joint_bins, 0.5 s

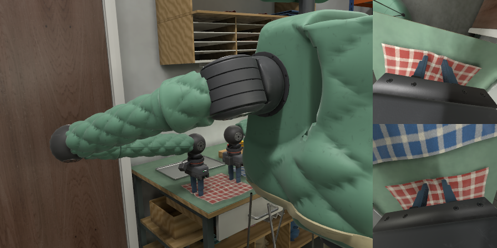R joints 75 53 -105 125 65 -74 -14, 556 -198 814, 0 0 -100, -100 -2 0, 34. L joints 71 33 -101 120 65 -80 1, 555 17 814, 0 0 -100, 100 2 0, 35. Torso joints 737. Base. Camera -430 707 1346, 82 -54 -19, -56 -83 -6

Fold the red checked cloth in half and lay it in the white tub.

128 128 128 128 128 128 128 66 128 128 128 128 127 128 128 61 128 128 128 128
